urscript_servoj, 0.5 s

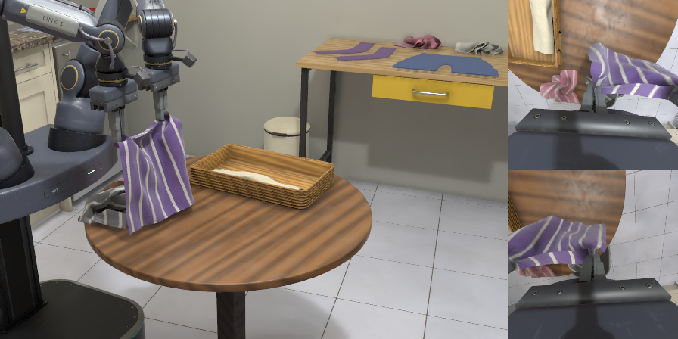R joints -29 20 0 102 -19 68 38, 395 -79 249, 0 0 -100, 0 -100 0, 2. L joints -8 21 24 103 -27 71 43, 397 90 250, 0 0 -100, 0 -100 0, 2. Torso joints 440. Camera 1275 -1134 731, -42 82 -39, 89 45 0
servoj([-0.5066, 0.3571, -0.0021, 1.7887, -0.3300, 1.1839, 0.6549]) # right
rq_move(250) # right
servoj([-0.1377, 0.3670, 0.4256, 1.7903, -0.4688, 1.2426, 0.7524]) # left
rq_move(250) # left
set_torso([0.440])

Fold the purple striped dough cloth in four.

servoj([-0.4829, 0.4104, -0.0144, 1.7984, -0.3418, 1.1143, 0.6451]) # right
rq_move(243) # right
servoj([-0.1295, 0.4225, 0.4031, 1.8007, -0.5024, 1.1778, 0.7589]) # left
rq_move(255) # left
